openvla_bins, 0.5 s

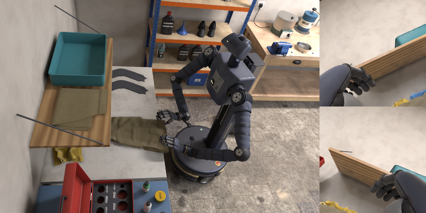R 4 108 1746, -87 48 -15, -21 -62 -75, 68, tips 15 4 125, 21 88 126, 4 86 125, -12 87 122, -28 95 107. L 21 224 1643, -96 -2 29, 21 63 74, 68, tips 15 -4 124, 21 -86 125, 4 -86 125, -12 -87 121, -27 -84 109. Base. Camera 2204, 13 -67 -73

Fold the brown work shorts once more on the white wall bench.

128 131 132 128 128 128 144 128 133 128 128 123 128 128 122 128 128 122 128 128 125 129 128 131 132 128 128 128 134 128 122 128 128 135 128 128 134 128 128 134 128 128 133 128 128 128 128
